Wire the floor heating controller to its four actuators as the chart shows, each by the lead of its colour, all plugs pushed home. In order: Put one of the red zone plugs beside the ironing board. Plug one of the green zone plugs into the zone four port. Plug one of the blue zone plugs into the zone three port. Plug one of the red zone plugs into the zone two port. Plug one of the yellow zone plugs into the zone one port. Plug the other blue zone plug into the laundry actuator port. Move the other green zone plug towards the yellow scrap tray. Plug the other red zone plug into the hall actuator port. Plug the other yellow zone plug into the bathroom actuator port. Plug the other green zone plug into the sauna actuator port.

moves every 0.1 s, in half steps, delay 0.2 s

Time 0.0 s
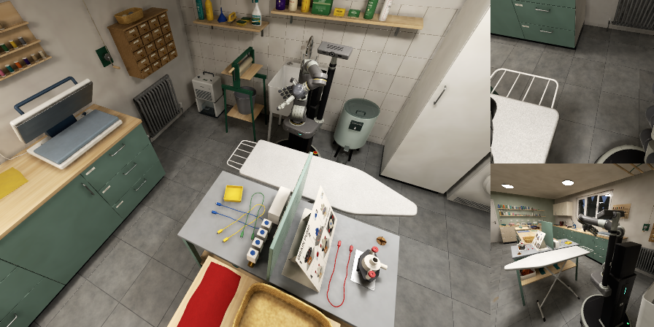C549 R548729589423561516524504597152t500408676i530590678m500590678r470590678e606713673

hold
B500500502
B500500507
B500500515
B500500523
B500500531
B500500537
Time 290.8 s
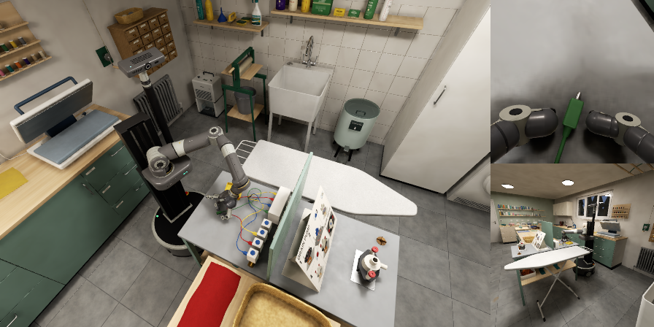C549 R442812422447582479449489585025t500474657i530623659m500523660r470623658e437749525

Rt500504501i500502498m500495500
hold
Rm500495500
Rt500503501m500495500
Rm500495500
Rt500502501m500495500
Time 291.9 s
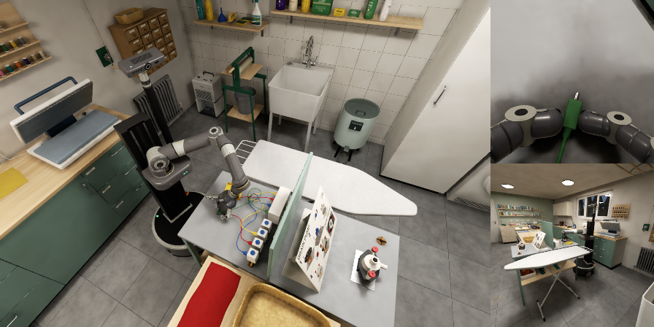C549 R442812422447582479449489585013t500479656i530621660m500515660r470621660e437749525

R500500500t500504500i500491506r500491507
Ri500493505r500491507
Rt500504499i500494504m500494497r500492506
Ri500492505m500493497r500492506
R500500498i500495503
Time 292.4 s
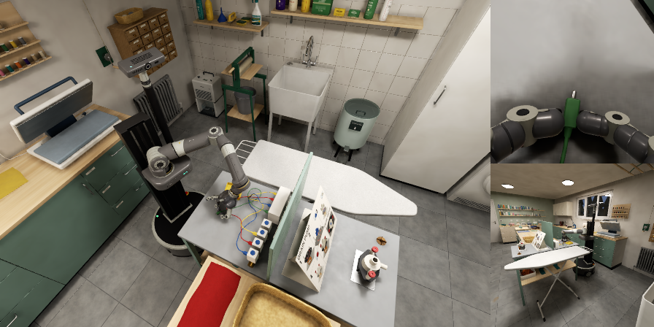C549 R442812422447582480449487585010t500481657i530610669m500514660r470616664e437748525

R500496498
R500490498i500497501
R500478498
R500466500i500497502
R500458500t500503499i500496502m500495497
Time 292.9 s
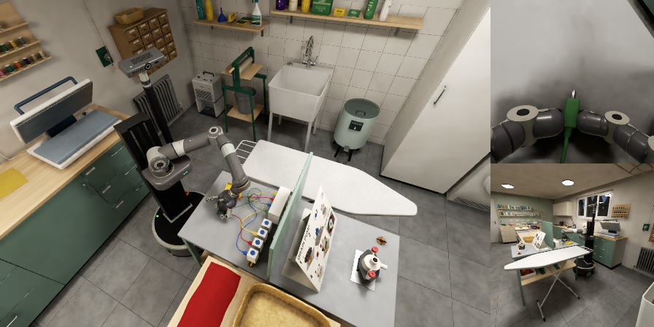C549 R442810422447582480449487585010t500481657i530602673m500514660r470610669e437747525

R500454500t500502500i500499500m500497499r500502498
R500466500i500504497r500504497
R498484500i500508496r500506496
Ri500507496m500496498r500508494
Ri500505497
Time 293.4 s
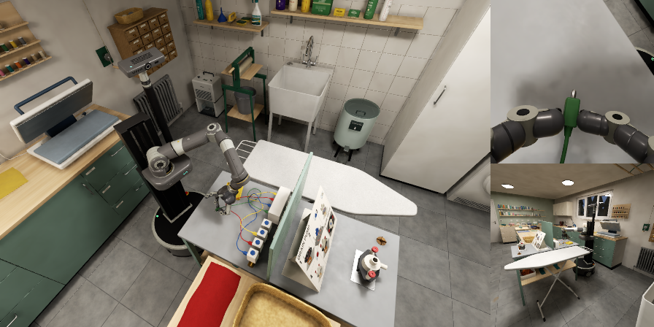C549 R442801422447582479449488585010t500481658i530600674m500514661r470607671e436741525

hold
R494490494t500503498m500493496r500499501
R485472485500496500500t500506497i500498501m500490494r500495503
R481456475502480500500i500494503m500488494r500493505
R483450469504456498500t500507497i500492504
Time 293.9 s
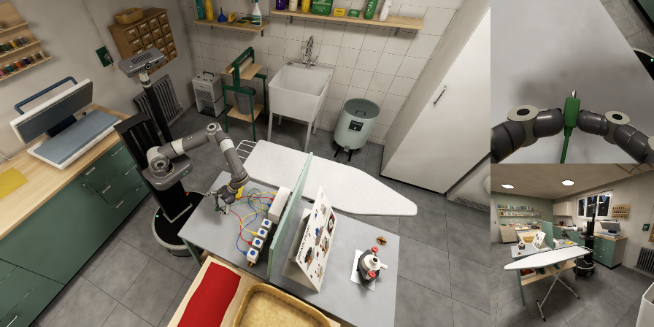C549 R441799421447582479448488585010t500481657i530608669m500514661r470615666e436740525

R497448466504440500500i500492504m500488493r500493504
R514450458506432502500t500509496i500493504m500486492r500495503
R536456455508428504500t500510494i500495503m500483490r500495503
R552462456508426508500t500512494m500481489r500495503
R561468464506426512500t500513493i500498501m500479487r500496502
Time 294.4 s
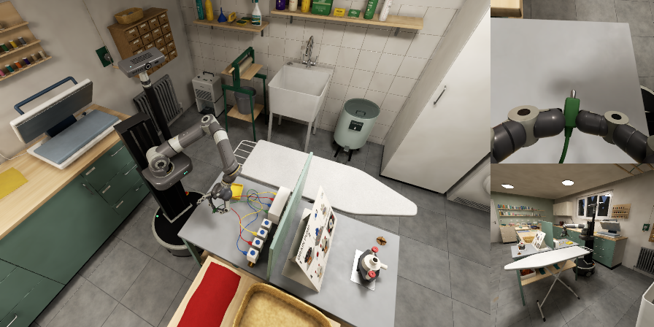C549 R442785411462584461414484549009t500481657i530598675m500513660r470605672e430727529

R567474470503428514500t500514492m500477485
R571480479501430518500i500499500r500498501
R573488487499430520500r500498501
R574496493497430522500
R572504495493430524500
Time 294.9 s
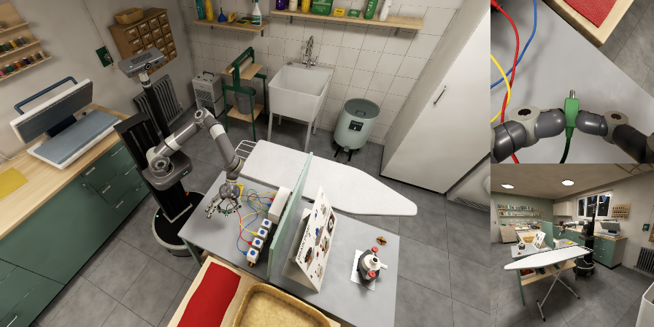C549 R457778402480583447405470490008t500482657i530595676m500513660r470600674e424712525

R570512495487432526500
R570520499483432525500
R566528498477432523500
R560534494473434521500
R556542490473442517500
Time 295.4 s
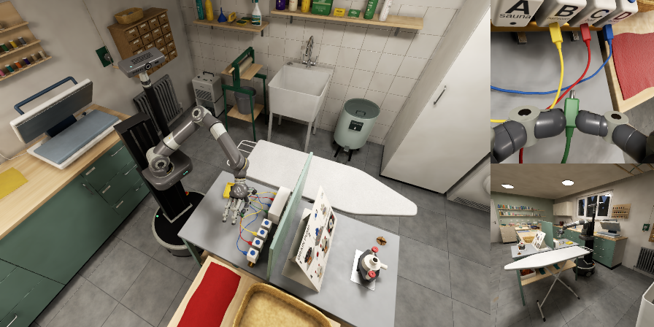C549 R479781400502574432446444437008t500482657i530595676m500513660r470599675e421708524

R555548486478456511500
R547550484484472505500
R539544483492486500500
R525530487
R510514494
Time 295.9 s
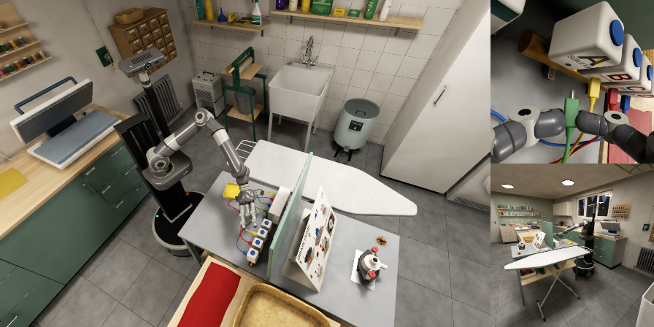C549 R494792396523561424481426435008t500482657i530595676m500513660r470599675e424712524

Rt500512493i500499501m500479487r500498500
Rt500509495i500497501m500485491r500497501
Rt500506497m500489494r500496501
R504502498498502496500i500499501r500496501
R514500497496510492500i500501500r500498501
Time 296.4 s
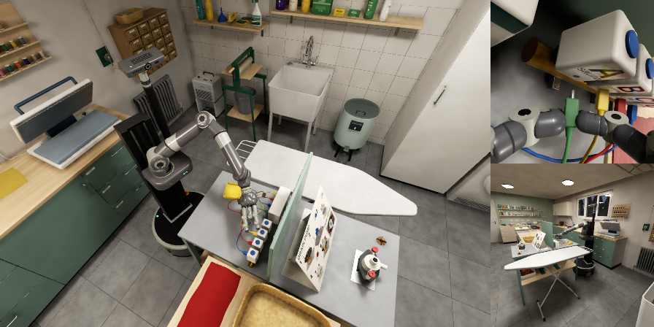C549 R497795395524560424481426435008t500482657i530593677m500513660r470596676e427715522

R518500495494510492500
R516500493t500508496i500501499m500487493r500501500
R508500492500502498500t500507496i500500499m500488493
R504500494t500506497m500489494
R506500498i500501500
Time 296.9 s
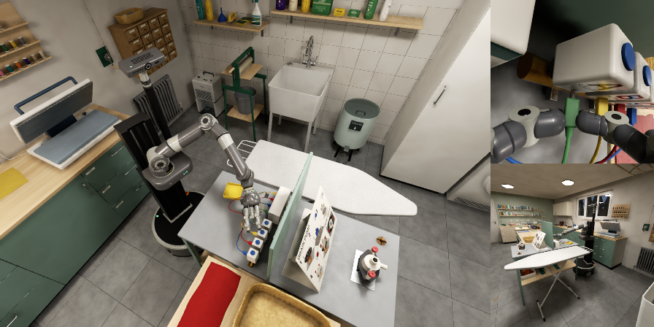C549 R500795394523557421474426439008t500482657i530593677m500513660r470594677e430722524

Rt500508496m500487493
Rt500509495m500485491
Rt500510495m500482490
Rt500512494m500480489
R504500498t500514492m500477486
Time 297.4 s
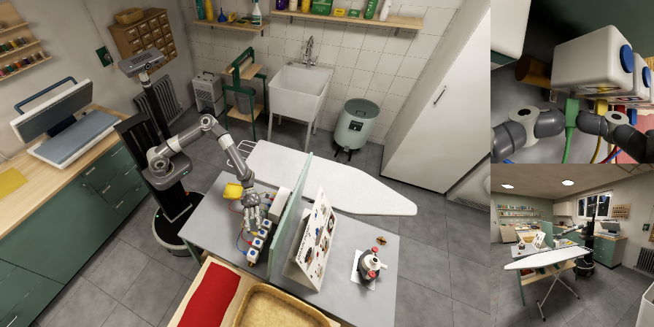C549 R501795394523557421473426438008t500482657i530595676m500513660r470594677e430722523

hold
R508502496
R512502492
R514502491
R516502491
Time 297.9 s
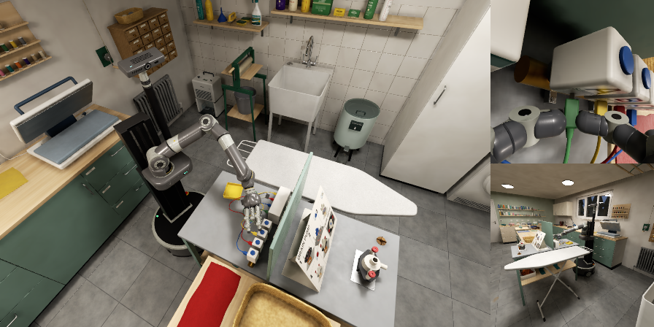C549 R501795393523557421473426438008t500482657i530594677m500513660r470594677e430723523

R518502491
R518504491
R516502493
hold
R512502494
